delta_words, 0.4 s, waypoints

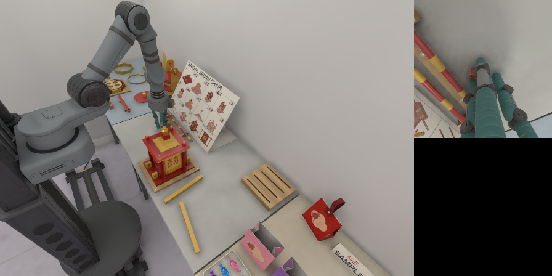R -200 741 835, 0 100 1, -66 0 -75, 26. Base. Camera 1505, 4 70 72, 100 -5 0

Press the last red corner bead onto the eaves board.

R right 0 close 17
